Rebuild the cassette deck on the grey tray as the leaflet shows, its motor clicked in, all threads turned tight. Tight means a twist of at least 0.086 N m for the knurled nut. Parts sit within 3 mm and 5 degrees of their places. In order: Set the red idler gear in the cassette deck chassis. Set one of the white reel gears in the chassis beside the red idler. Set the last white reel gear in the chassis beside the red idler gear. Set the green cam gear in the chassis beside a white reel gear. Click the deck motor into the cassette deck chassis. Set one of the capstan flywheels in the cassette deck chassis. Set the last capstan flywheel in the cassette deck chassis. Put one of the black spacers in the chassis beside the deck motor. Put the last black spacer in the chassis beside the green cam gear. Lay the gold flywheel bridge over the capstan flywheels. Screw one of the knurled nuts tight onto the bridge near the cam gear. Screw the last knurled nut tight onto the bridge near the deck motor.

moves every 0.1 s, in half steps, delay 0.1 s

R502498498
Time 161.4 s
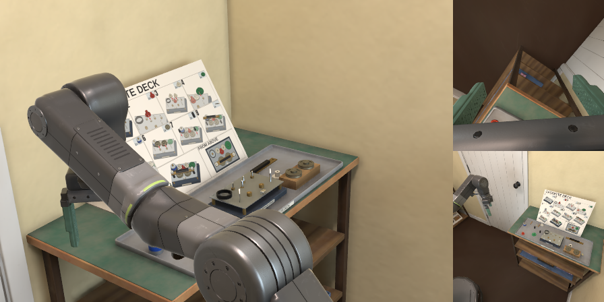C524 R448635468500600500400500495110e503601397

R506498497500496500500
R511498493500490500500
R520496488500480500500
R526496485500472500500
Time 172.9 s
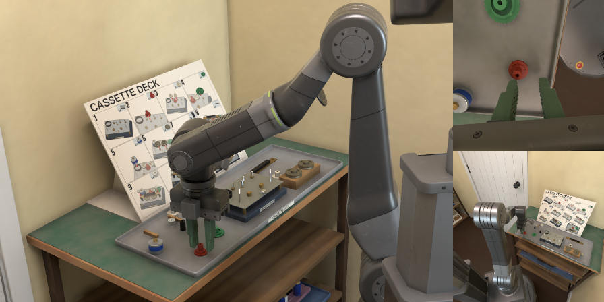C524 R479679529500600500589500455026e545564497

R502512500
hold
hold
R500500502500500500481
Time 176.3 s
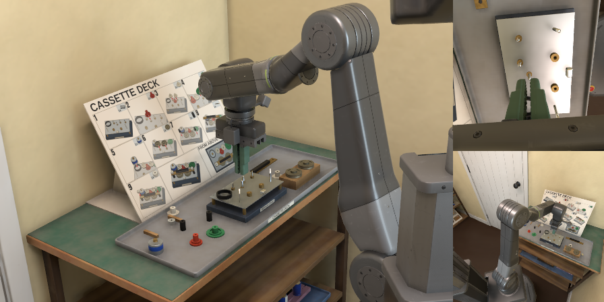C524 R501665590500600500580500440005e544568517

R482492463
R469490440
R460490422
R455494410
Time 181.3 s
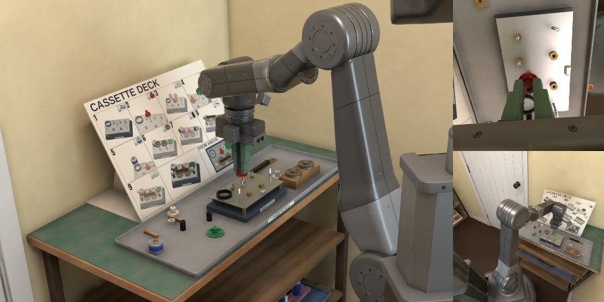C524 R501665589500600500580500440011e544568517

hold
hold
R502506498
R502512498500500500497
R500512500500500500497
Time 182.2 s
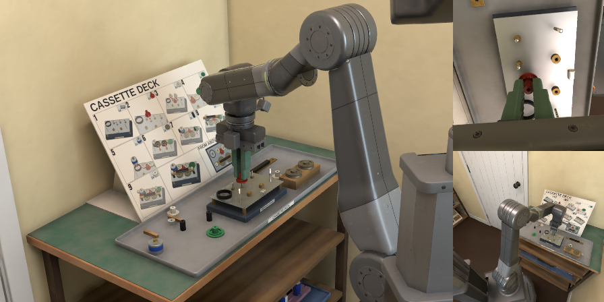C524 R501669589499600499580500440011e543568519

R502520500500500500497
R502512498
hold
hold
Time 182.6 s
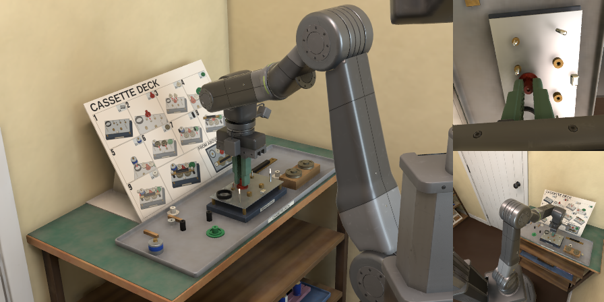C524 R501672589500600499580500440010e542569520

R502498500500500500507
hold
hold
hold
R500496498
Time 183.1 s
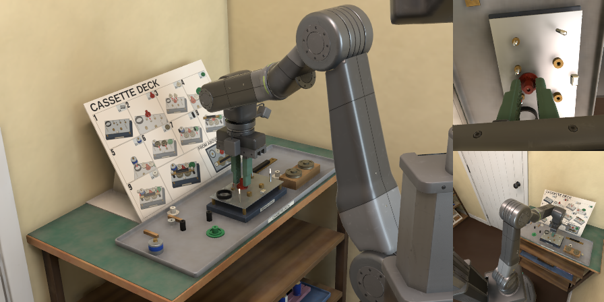C524 R501672589500600499580500440017e542569520

R500480498
R504462502502500500505
R513452515
R526454531
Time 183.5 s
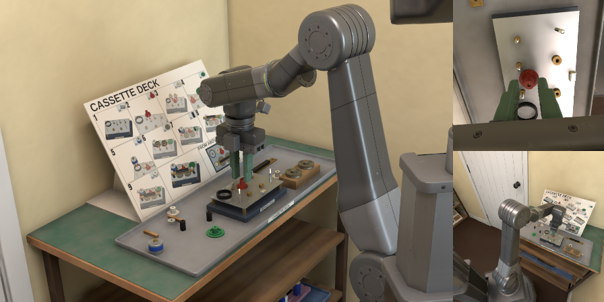C524 R501666590500600500580500440022e544568518

R543470556
R554492573
R558512579
R558524577
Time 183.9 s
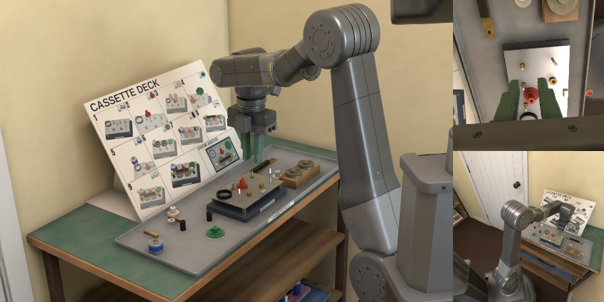C524 R511662603500600500580500440022e545570526

R554532571
R549536561
R536530544
R523520529
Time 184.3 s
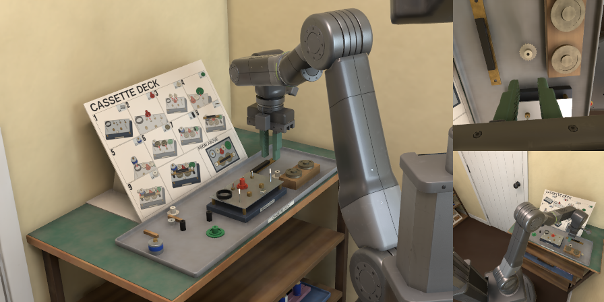C524 R522669618499600500580500440022e545574537

R511508513
hold
hold
hold
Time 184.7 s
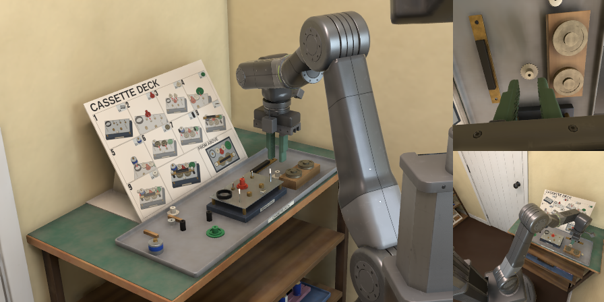C524 R524671620500600500580500440022e545575538

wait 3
R500498498
hold
hold
R502512498500500500497
R502526498
R502540498
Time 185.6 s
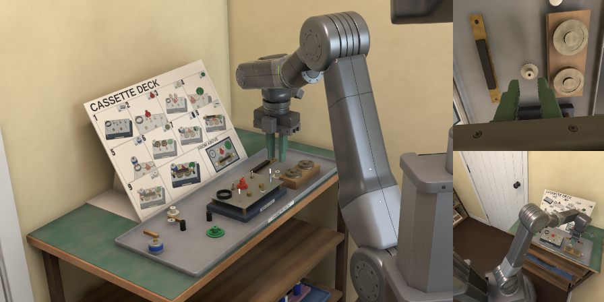C524 R524673620500600500580500440022e545576539

R502542496
R502534496
R500522498
R500512498
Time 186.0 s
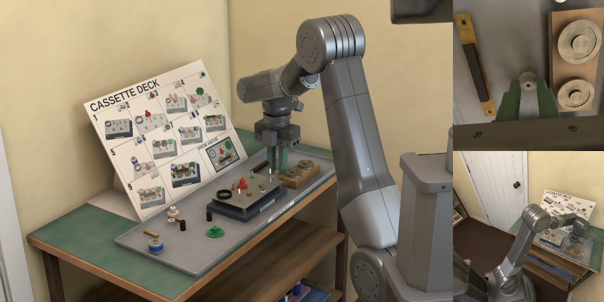C524 R524681620500600500580500440019e544577542

hold
hold
R502498500500500498488
hold
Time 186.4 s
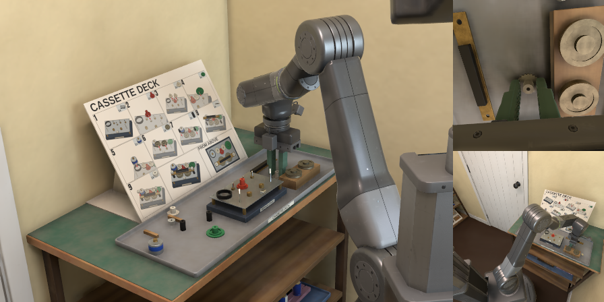C524 R524682620500600500580500440019e543577542

R500498498
hold
hold
hold
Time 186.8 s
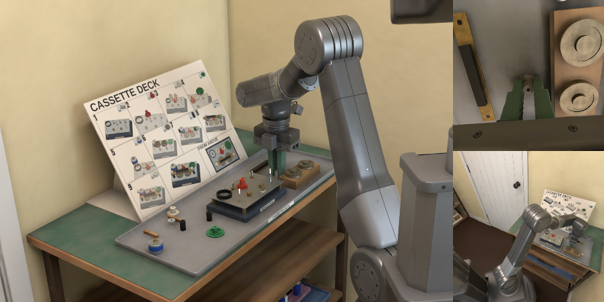C524 R524682620501600500580499440012e543577542

R502496498
R502480498
R500458498
R498436496
R495424490
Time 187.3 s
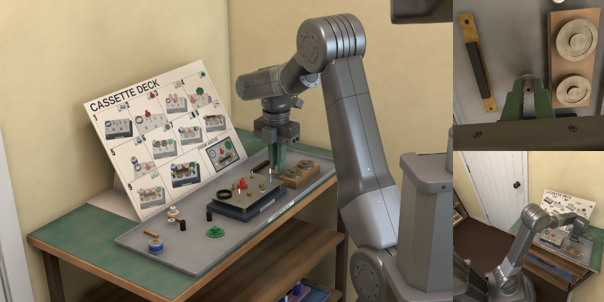C524 R524674620501600500580499440012e545575539

R475426471
R455442448
R440466431
R434486422
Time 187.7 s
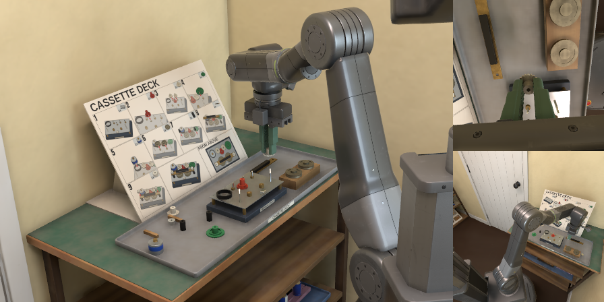C524 R515662610501600500580499440012e545571529

R434498422500500502500
R442506429
R462516452
R481524477
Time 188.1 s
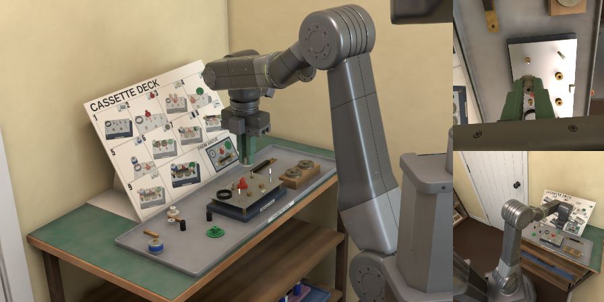C524 R503663596501600501580500440012e543569521

R494518494
R500506498
hold
hold
R502506500
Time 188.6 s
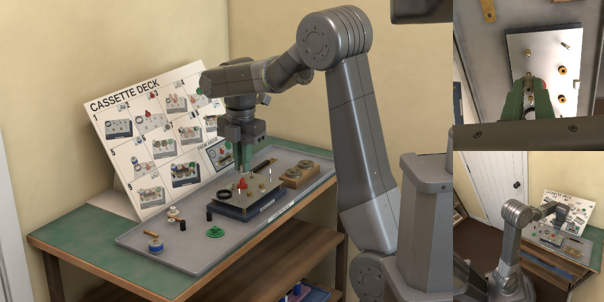C524 R502666595500600500580500440012e543569521

R502514500
R502514498
R502508498
R502508498
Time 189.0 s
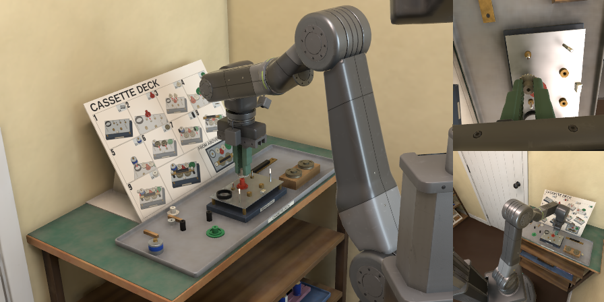C524 R502668595500600500580500440012e542569522

R502510500
R500512500
R500514498
R502510498
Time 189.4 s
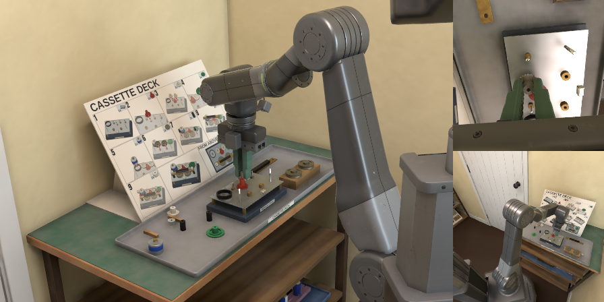C524 R502671595500600500580500440012e541570523

hold
hold
R502498498500500500510
R502498498500500500507
hold
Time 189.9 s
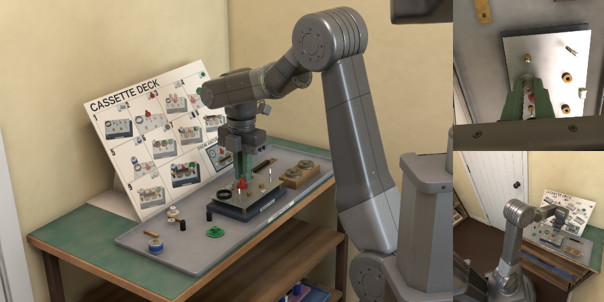C524 R502672595500600500580500440012e541570523

hold
R500496498
R500478498
R500460498500502500500
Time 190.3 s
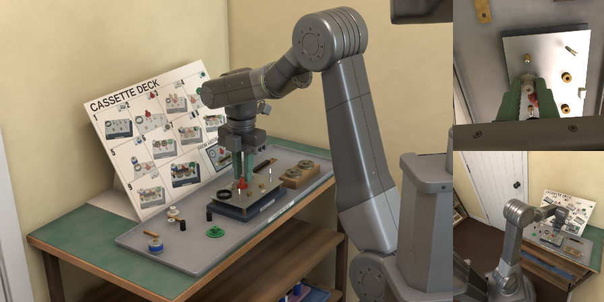C524 R502671595500600500580500440019e541570523

R492452496500510500500
R480456491500520500500
R471470484500528500500
R465484482500534500500
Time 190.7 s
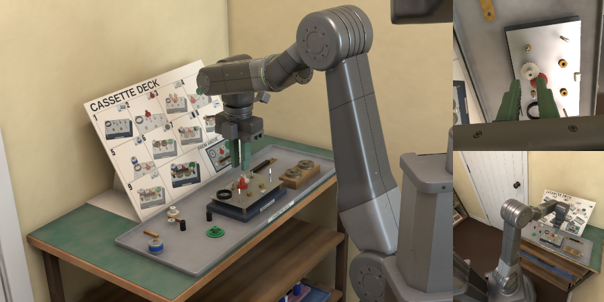C524 R499662594500600500573500432019e542569520

R463494482500538500500
R463500482500538500500
R465504482500536500500
R465504482500536500500
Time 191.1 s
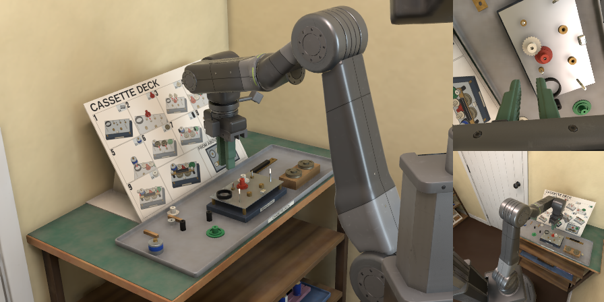C524 R490661590501600500552500415019e539569519

R463506482500538502500
R463508482500538502500
R463508482500536500500
R465508482500536500500
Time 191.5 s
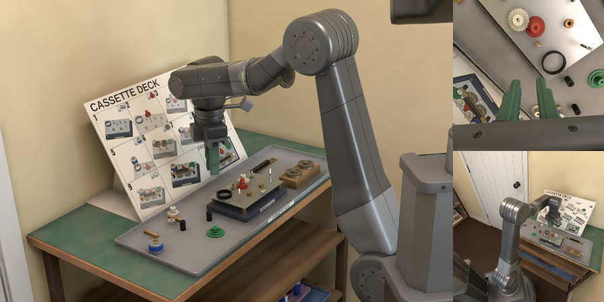C524 R482663587500600500526500403019e535571519

R465512482500536500500
R465512482500538502500
R463512482500538502500
R465512482500536500500
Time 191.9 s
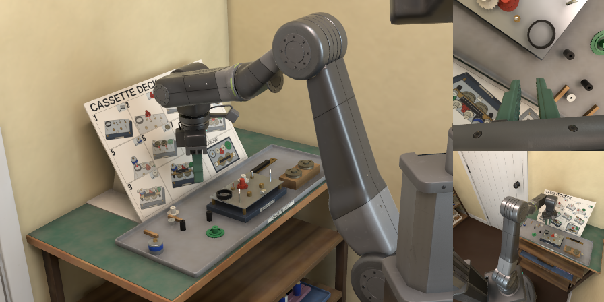C524 R474666583500600500498500400019e530572519

R465514482500536500500
R465514482500536500500
R467514482500536500500
R469512484500532502500
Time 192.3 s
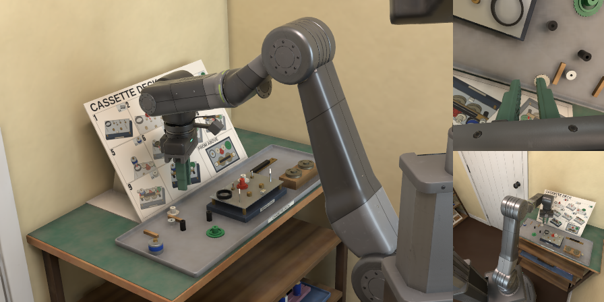C524 R465669579501600500471500404019e525574520

R477508489500524502500
R484506491500516500500
R492502496500510500500
hold
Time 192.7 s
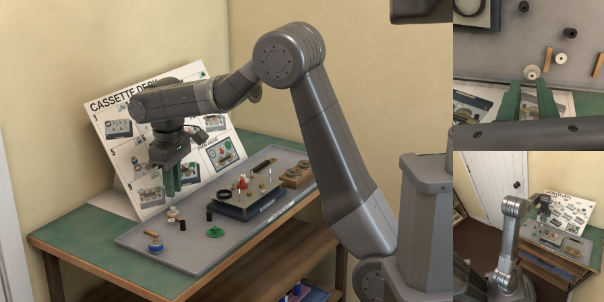C524 R460671577501600500456500410019e523576520

hold
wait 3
R504498500
hold
hold
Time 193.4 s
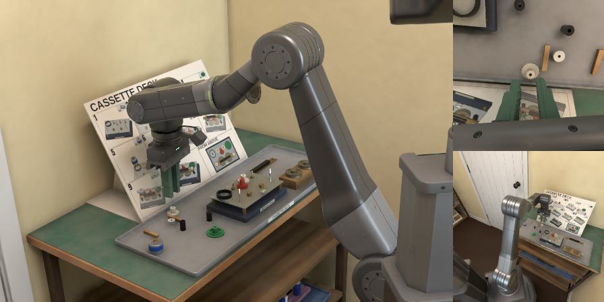C524 R461671577500600500455500411019e523576520

hold
R500500498502504500508
R500504496502510500500
R500508496500518500500
R500514496500522500500
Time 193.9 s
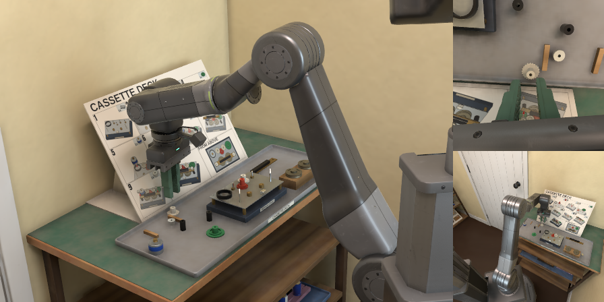C524 R460672577500600500450501413019e522576519

R500526496500518500500
R500534496500510502500
R500532498500504502500
R502524500500502500500
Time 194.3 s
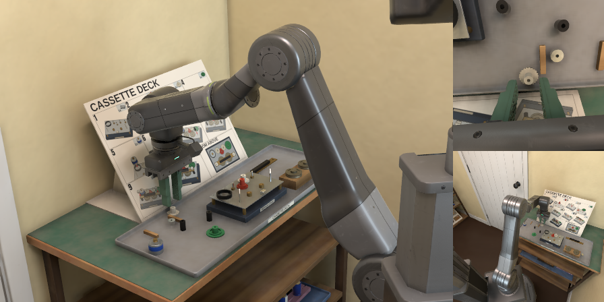C524 R460678576500600500441500419027e520577520

R502512500
hold
hold
R502498498500500500481
hold
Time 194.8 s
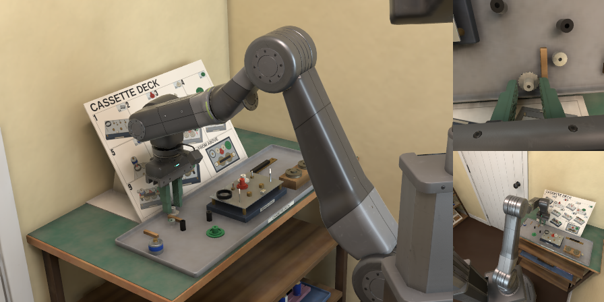C524 R460680577500600500440500420027e520578521

hold
hold
hold
hold
R502488500
